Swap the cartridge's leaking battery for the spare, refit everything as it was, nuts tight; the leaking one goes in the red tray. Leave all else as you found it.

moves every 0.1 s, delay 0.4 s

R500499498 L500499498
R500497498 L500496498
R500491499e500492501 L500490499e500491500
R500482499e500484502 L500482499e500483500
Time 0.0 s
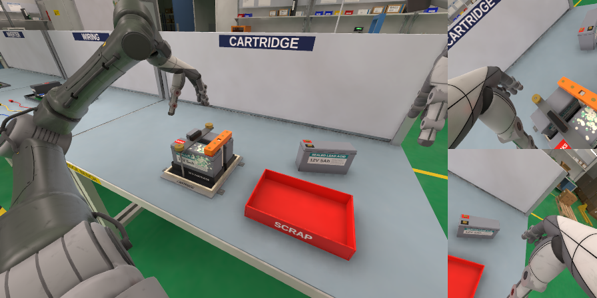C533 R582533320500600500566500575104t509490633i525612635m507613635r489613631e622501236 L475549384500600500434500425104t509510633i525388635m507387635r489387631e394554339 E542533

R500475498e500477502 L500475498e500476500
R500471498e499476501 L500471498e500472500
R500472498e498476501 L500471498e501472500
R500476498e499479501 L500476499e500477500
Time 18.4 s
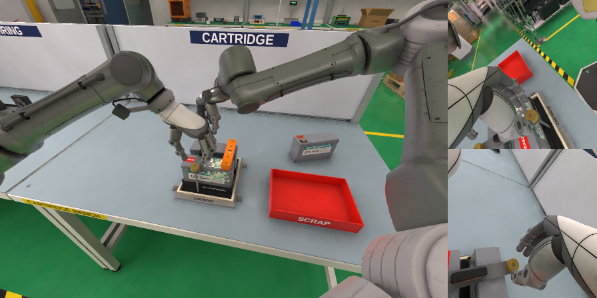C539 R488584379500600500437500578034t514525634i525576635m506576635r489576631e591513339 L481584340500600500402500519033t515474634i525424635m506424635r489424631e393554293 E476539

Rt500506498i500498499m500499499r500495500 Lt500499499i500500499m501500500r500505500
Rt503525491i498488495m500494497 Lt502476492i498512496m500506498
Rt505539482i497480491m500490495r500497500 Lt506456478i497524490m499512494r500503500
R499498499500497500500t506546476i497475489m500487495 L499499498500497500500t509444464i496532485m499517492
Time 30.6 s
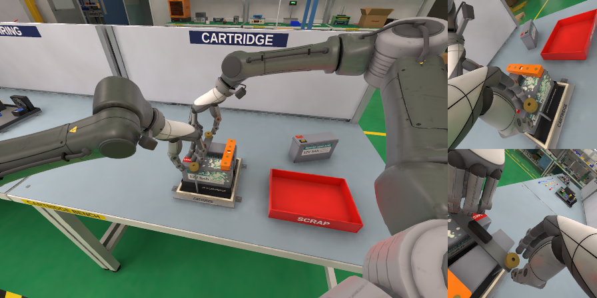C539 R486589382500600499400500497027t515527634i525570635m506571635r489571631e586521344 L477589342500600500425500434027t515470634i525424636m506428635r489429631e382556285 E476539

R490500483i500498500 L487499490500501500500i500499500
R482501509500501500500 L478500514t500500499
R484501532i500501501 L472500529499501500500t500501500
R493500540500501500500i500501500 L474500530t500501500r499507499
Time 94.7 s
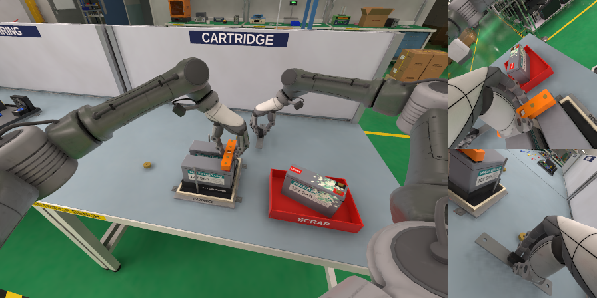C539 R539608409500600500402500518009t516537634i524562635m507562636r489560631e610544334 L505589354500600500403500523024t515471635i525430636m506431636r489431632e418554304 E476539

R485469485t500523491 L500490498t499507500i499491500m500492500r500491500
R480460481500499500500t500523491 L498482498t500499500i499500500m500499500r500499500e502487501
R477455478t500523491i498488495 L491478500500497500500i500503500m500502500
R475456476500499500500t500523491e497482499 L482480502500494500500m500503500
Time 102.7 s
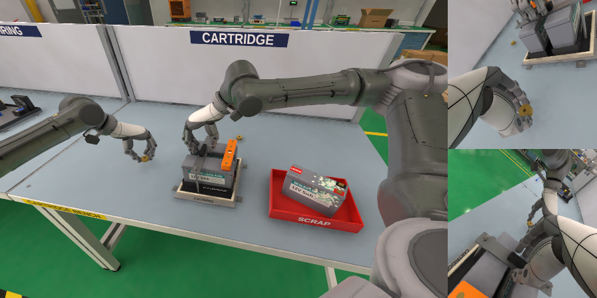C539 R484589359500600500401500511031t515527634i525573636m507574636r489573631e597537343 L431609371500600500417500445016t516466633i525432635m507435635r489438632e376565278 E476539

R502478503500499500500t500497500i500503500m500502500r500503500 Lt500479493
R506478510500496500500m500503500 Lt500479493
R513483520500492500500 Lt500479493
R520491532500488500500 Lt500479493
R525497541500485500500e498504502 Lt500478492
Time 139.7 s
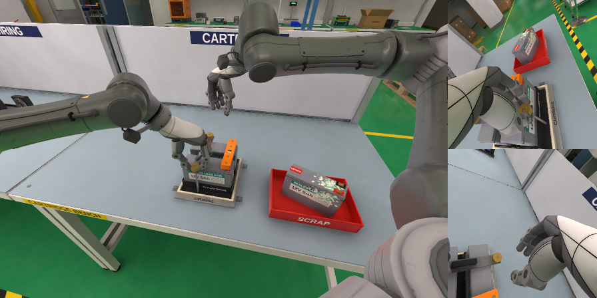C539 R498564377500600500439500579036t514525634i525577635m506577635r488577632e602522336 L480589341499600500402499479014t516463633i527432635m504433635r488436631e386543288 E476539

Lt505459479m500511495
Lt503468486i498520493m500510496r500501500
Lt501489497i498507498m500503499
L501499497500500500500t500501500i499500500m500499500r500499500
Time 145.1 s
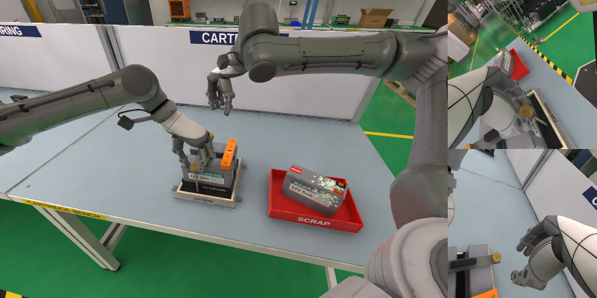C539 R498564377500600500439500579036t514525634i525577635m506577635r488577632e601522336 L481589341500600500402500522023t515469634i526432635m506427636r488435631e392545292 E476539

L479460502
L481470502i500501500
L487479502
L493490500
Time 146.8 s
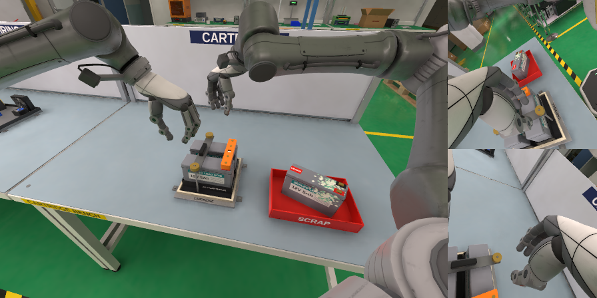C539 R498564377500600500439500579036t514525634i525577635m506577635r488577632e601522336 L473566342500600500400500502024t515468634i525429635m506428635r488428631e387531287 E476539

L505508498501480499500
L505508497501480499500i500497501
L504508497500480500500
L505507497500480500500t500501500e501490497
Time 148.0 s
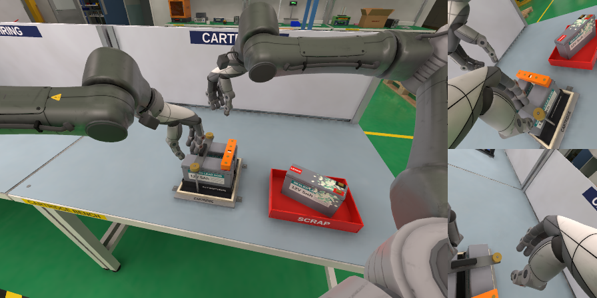C539 R498564377500600500439500579036t514525634i525577635m506577635r488577632e601522336 L478578341499600500433499426024t515470634i525429636m506429635r488428631e383522281 E476539

L502517498501490500500
L500515498500495500500
L498512498
L488507499
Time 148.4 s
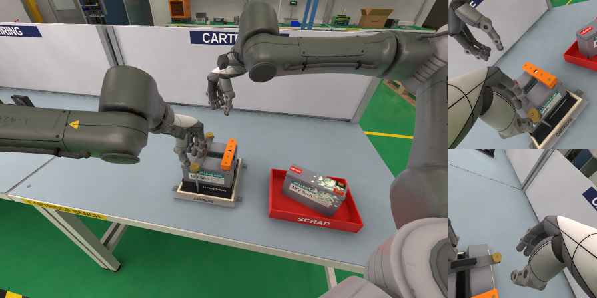C539 R498564377500600500439500579036t514525634i525577635m506577635r488577632e601522336 L481583341500600499455499410024t515470634i525429636m506429635r488428631e386525284 E476539

L481502498
L495500492
L518500485e512498509
L535500482i500505499e524497518
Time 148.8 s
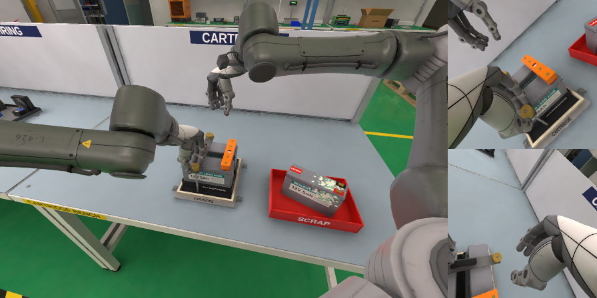C539 R498564377500600500439500579036t514525634i525577635m506577635r488577632e601522336 L480589341500600500461500408024t515470634i525429636m506429635r488428631e387529286 E476539

L537499485i500509498m500501500e527498519
L521500499i500503499m501507498e517501512
L499500517r501505499
L475499525i500499501
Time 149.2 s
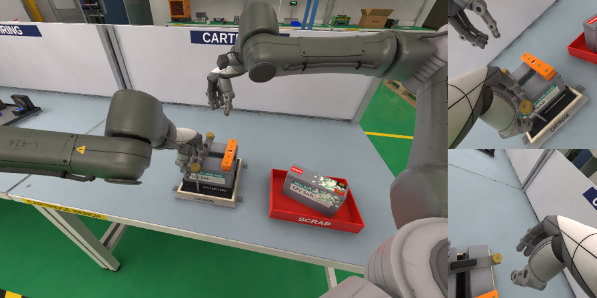C539 R499564377500600500439500579036t514525634i525577635m506577635r488577632e602522336 L481589338500600500462500407029t515470634i525424636m506425636r488428631e386530285 E476539

L463499519m500499500
L466499503i500499500
L479499489t501493499
L504499481
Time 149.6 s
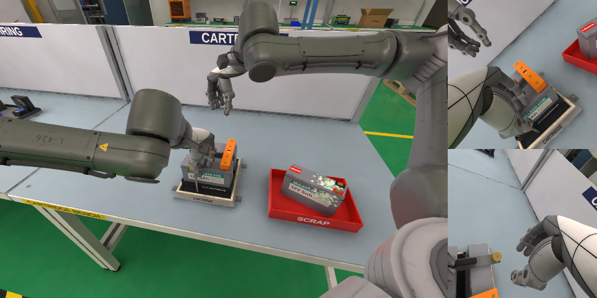C539 R498564377500600500439500579036t514525634i525577635m506577635r488577632e601522336 L486589341500600500461499408024t515470634i525430635m507429635r489428631e391529290 E476539

L524499481t500499500
L537499482e525498519
L536499485i500508499m500501500e525496518
L520499499t500501500i500503500m500507499
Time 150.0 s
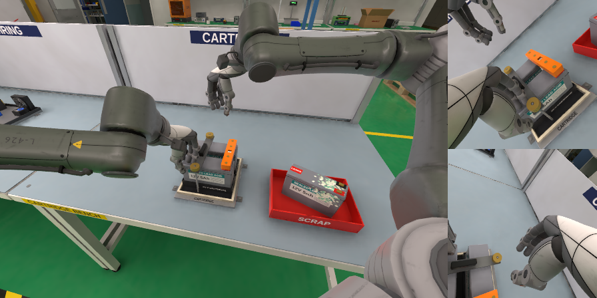C539 R498564377500600500439500579036t514525634i525577635m506577635r488577632e602522336 L476589341500600500461500408025t515470634i525428635m507428635r489429631e384530284 E476539

L499500516i500501500m500503500
L476500525i500499500m500501500
L465500521m500499500
L472499512
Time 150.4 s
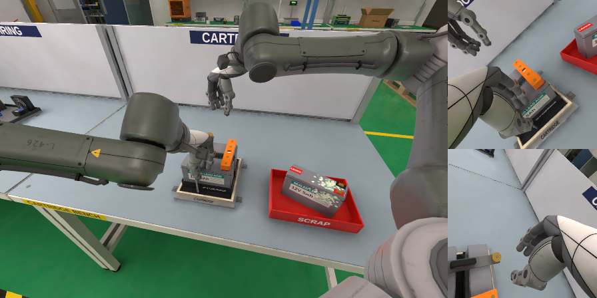C539 R498564377500600500439500579036t514525634i525577635m506577635r488577632e601522336 L488589336500600500461500408024t515469634i525429635m506428635r488426632e390529289 E476539

L486499506t501492499
hold
Lt500499500
hold
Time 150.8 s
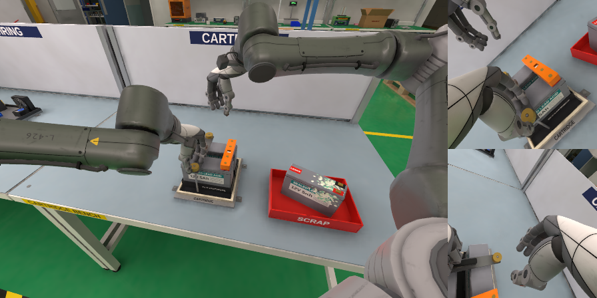C539 R498564377500600500439500579036t514525634i525577635m506577635r488577632e601522336 L481590344500600499461499408031t514477635i525429635m506430635r489428631e387530288 E476539

hold
L493499490
L491499482
L500499481
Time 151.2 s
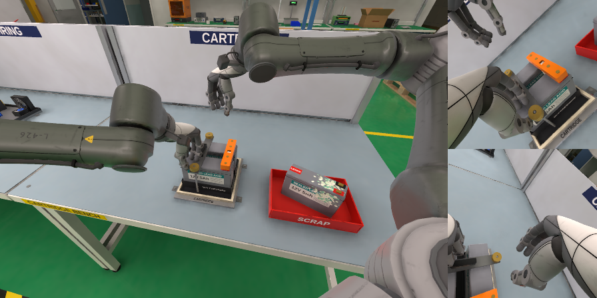C539 R498564377500600500439500579036t514525634i525577635m506577635r488577632e601522336 L478590345500600500461500408024t515470634i525429635m506429635r489429631e386531286 E476539

L513499486e509497506
L517499495
L513498501t500499500i501504499m500502500r500502500
L505498503500501500500t501496500m500505500r500505500
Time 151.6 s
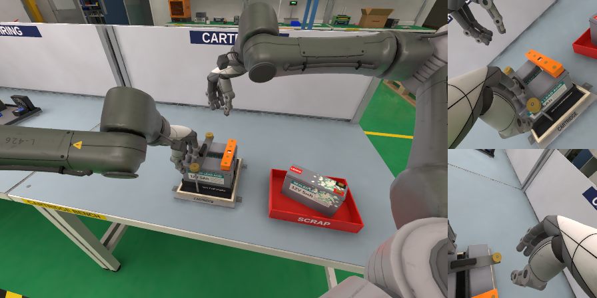C539 R498564377500600500439500579036t514525634i525577635m506577635r488577632e601522336 L476589342500600500461500408024t515470634i525429635m506429635r489429631e383531284 E476539

Lr500505500
Lt500499500m500505500r500504500
Lt501483495i499510498m500504498
Lt503471488i498517495m500507496
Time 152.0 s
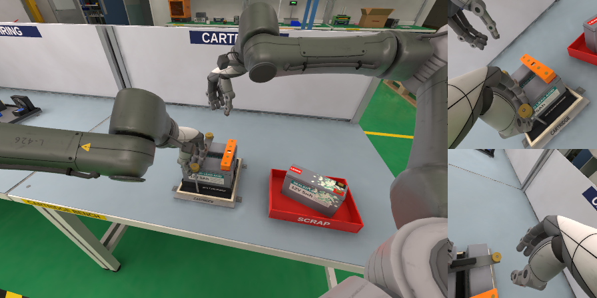C539 R498564377500600500439500579036t514525634i525577635m506577635r488577632e601522336 L481589340500600500462500408025t515470634i525427636m506429635r489429631e386529286 E476539

L500499499500503500500t503472488i498515495
L500499500500516500500t503468486i498516494m500509496
L500499500500530500500t504463482i498520492m500511495
L500499500500538500500t505458477i497524490m499512494
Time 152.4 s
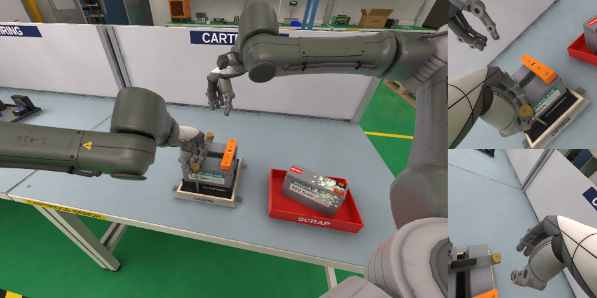C539 R498564377500600500439500579036t514525634i525577635m506577635r488577632e601522336 L481589340500600500461500408017t516466634i525431635m506433635r489435631e387529286 E476539

L500498500500540499500t506455474i496526489m499513494
L501498500500540499500t506453471i496528487m500514493
L501498501501540499500t506453471i498531486
L503498499500541499500t506455473m502510495
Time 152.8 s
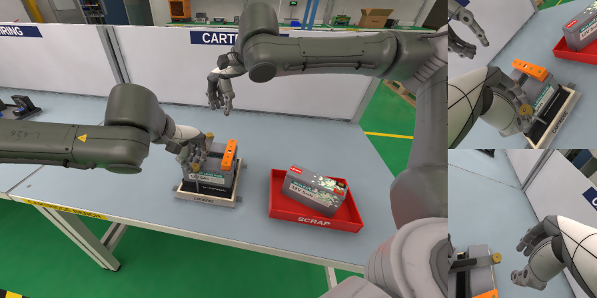C539 R498564377500600500439500579036t514525634i525577635m506577635r488577632e601522336 L481590340499600499438499422014t516464633i526432634m506434634r489435631e385529285 E476539

L503498497500541500500t505458476i499531486m501507497
L504498495500541500500t504462479i498529488m501503499
L504498494500539500500t502465482i498526490m500499500
L503498491499526499500t503470485i499522492m500498501
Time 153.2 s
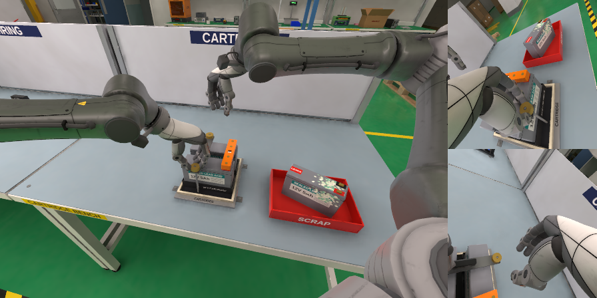C539 R498565377500600500439500579036t514525634i525577635m506577635r488577632e602522336 L480590341500600500406500466011t517461632i523429635m505439633r489435631e384528284 E476539

L502498491499512500500t502473487i501521493m500497501
Lt502474488i499520493
Lt502475488i499520493
L501499493t502481492i499515496
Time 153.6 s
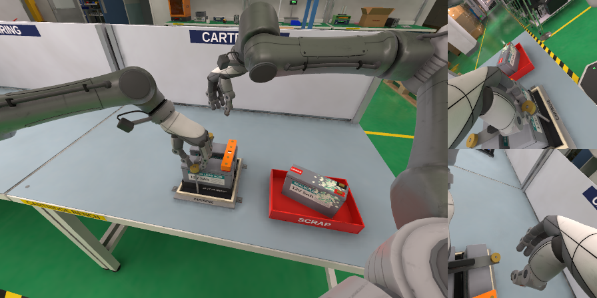C539 R499565376500600500439500579036t514525634i525577635m506577635r488577632e602522335 L481589342500600501402500518008t517459632i523428635m506443631r489435631e390538289 E476539

Lt500493498i500505499
Lt500499500i500499500
Lt500500499r500499500
Lt500500499i500499500m500498500r500498500
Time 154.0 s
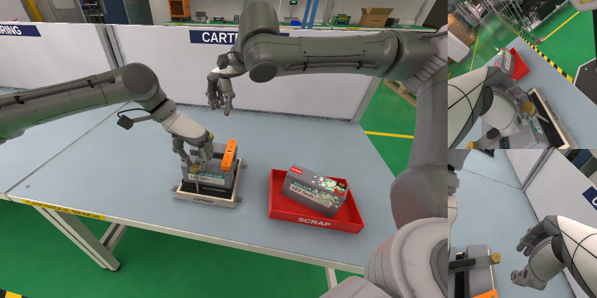C539 R498564376500600500439500579036t514525634i525577635m506577635r488577632e601522335 L481589341500600501403500522010t517461632i524427635m506442631r489435631e392539291 E476539

Li500499500m500497501r500498500
L500497493t500501500i500497500m501494501r500496500e502497501
L500490494t499508501i500494500m501486503r500492500
L500480494t498512502i500493500m502479504r500491500
L495468496t498509501i500496500m502480503
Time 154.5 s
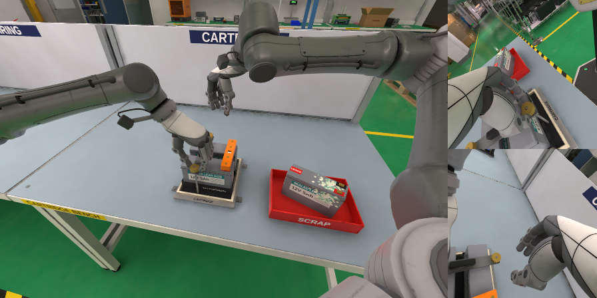C539 R498564376500600500439500579036t514525634i525577635m506577635r488577632e601522335 L481589341500600501403500522013t516464632i525426636m505442631r489434631e392539291 E476539

L489460501i500500499m501492502r500497500
L482458504t500501500i500502500m500501501e498481495
L478461504i500503500m499504500e496482493
L481469502e497485494
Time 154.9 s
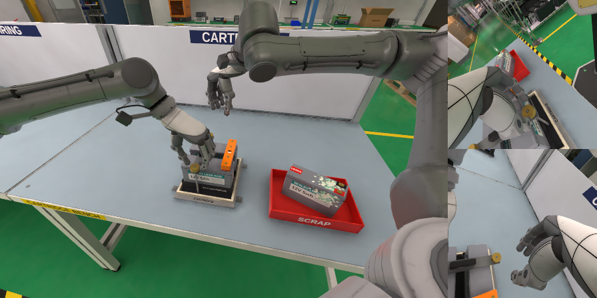C539 R498564376500600500439500579036t514525634i525577635m506577635r488577632e601522336 L481585340500600500403500523030t515471633i525420636m506429634r489426631e392536291 E476539

L487479501i500503500
L494489500
L497496499
hold
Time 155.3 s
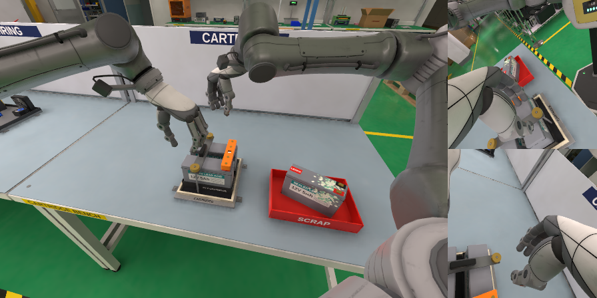C539 R498565377500600500439500579036t514525634i525577635m506577635r488577632e601522336 L475570342500600501403500523037t514475634i525421635m507422635r489423631e390529289 E476539

hold
hold
hold
hold
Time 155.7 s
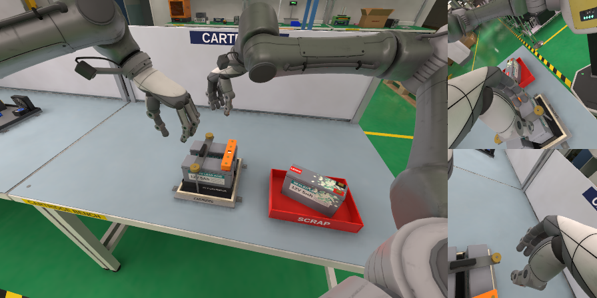C539 R498564377500600500439500579036t514525634i525577635m506577635r488577632e601522336 L471564343500600500403500523036t514475634i525423635m506423635r489423631e390526288 E476539

hold
hold
hold
hold
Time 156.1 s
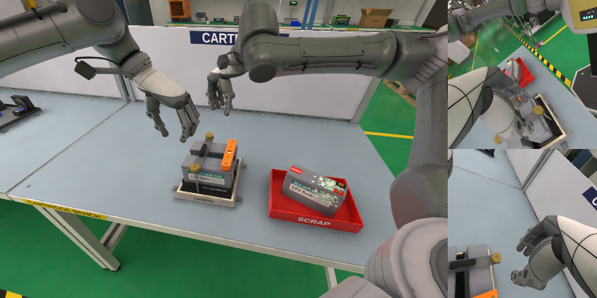C539 R498564377500600500439500579036t514525634i525577635m506577635r488577632e601522336 L471564343500600500403500523036t514475634i525424635m506423635r489423631e390526288 E476539

hold
hold
hold
hold
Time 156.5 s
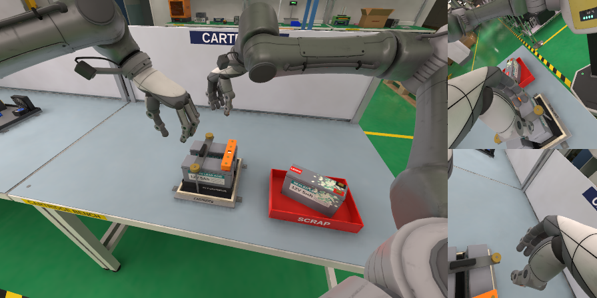C539 R498564377500600500439500579036t514525634i525577635m506577635r488577632e601522336 L471564343500600500403500523036t514475634i525424635m506423635r489423631e390526288 E476539

done
